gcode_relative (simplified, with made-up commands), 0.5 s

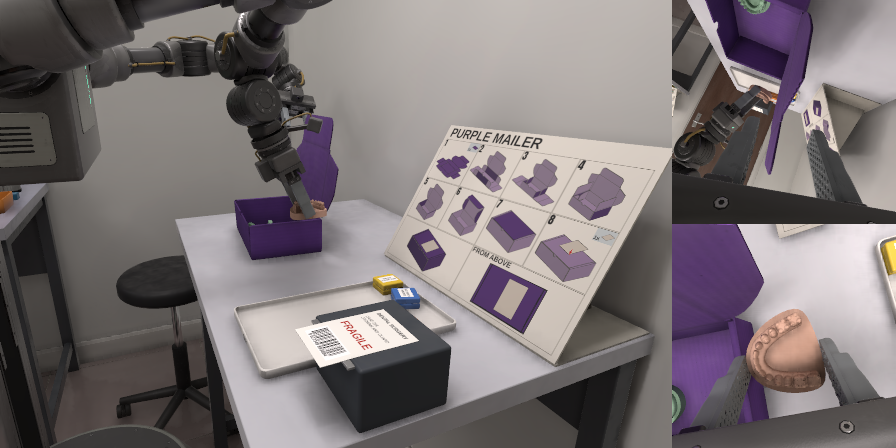R 484 -136 120, 40 -1 -92, -4 -100 0, 63. L 590 189 242, -15 -81 -57, 98 -7 -17, 44. Base. Camera 221 -893 330, 39 87 -29, 92 -40 0

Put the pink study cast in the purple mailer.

T1 G91 G1 X4.5 Y96.8 Z-8.9 A0.2 B0.0 C-1.3 S52.9
